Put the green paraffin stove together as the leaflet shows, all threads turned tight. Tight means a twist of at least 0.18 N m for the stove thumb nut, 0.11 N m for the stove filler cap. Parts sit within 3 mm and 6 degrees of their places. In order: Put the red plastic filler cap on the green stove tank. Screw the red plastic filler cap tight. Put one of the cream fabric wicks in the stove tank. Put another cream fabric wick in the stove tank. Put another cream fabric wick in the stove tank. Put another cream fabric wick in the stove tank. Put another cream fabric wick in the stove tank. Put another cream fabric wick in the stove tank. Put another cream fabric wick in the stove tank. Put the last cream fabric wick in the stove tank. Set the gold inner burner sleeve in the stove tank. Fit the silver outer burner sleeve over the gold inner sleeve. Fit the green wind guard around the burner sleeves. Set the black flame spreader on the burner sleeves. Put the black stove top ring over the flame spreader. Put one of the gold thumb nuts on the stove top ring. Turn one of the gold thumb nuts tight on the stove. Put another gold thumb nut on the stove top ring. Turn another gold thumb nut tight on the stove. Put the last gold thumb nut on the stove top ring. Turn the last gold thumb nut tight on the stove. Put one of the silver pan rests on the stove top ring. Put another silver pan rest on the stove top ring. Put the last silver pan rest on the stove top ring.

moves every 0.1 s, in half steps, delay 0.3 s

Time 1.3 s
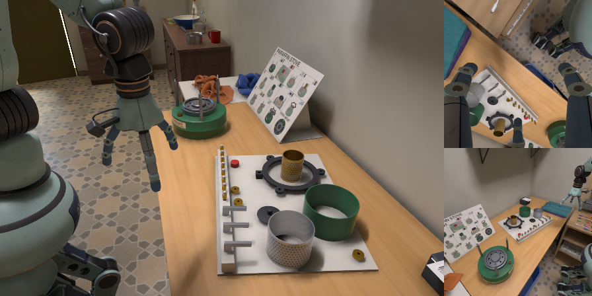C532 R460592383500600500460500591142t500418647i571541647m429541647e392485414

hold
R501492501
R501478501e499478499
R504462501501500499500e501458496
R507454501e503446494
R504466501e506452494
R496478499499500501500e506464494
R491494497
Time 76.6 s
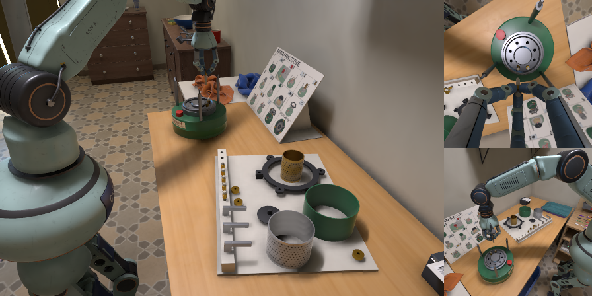C532 R482600551500600500563500578006t500489645i510506645m490506645e439519481

R499556510i471483476
R500536503t500521487i474484479m527484479
Rt500516491i480488485m521487485
R501502499
hold
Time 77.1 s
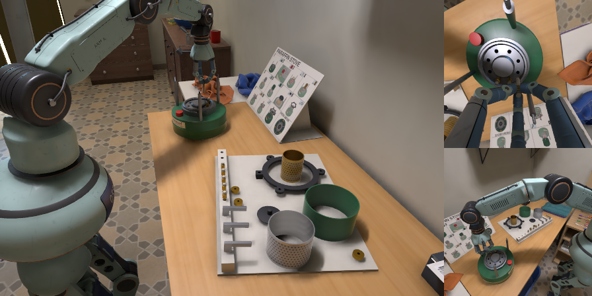C532 R481616561500600500559500581006t500490645i510506645m490506645e440532487

Ri480488486
R500508500
R501520499500500503500t500516491m520488486
R501528499
R501524499501500501500
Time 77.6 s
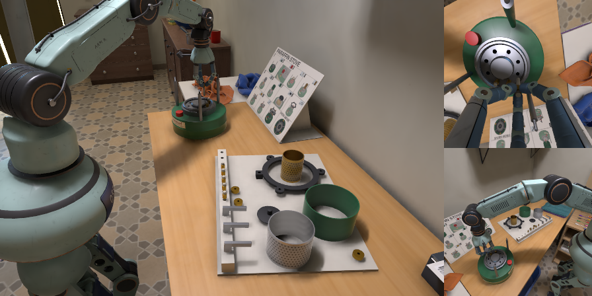C532 R481617561500600500559500581006t500489645i510506645m490506645e440532487

R499522499i481489487
R499518499
R500514500
hold
hold
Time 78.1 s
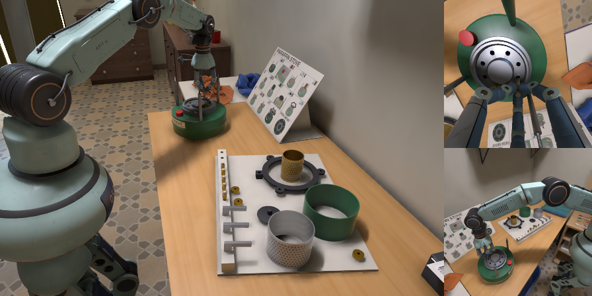C532 R481623561499600501559500581007t500489645i510506645m490506645e441534488

hold
hold
R500512500
R500524500
R500528500
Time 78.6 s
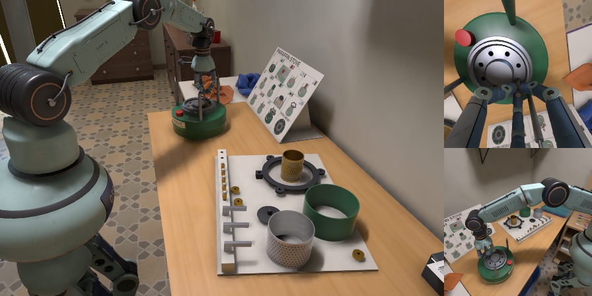C532 R481625561499600501559500581007t500489645i510506645m490506645e441535488

R500526500
R500516500
hold
Rm519488487
hold
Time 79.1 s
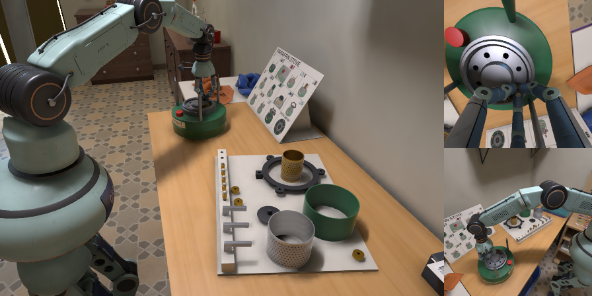C532 R481631561499600501559500581007t500489645i510506645m490506645e442538489

Rt500512493i486492491m515491491
Rt500504498i495497497m505497497
Rt500499500i501500500m499500500
Rt500497500i502501500m497501500
Rt500496500i504502500m496502500
hold
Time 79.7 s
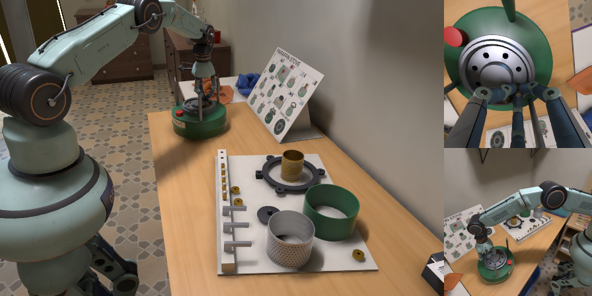C532 R481631561499600501559500581007t500489646i510506645m489506646e442538489

Rt500497500i502501500m498501500
hold
hold
Rt500498501
R500496500
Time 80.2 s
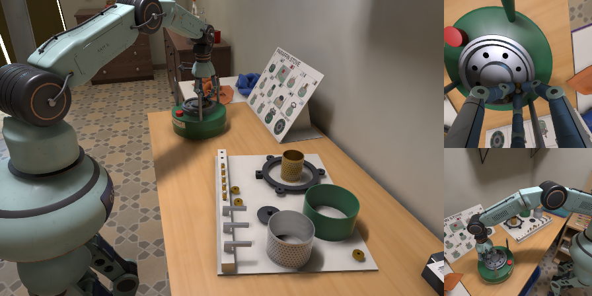C532 R481631561499600501559500581017t500484645i514508645m485508646e442538489

R500478500
R501454499t500499500i501501500m500501500
R501430493t500499500m499501500
R503414483i502501501
R507410465499502501500i502501501m498501501
R511416446499504501500
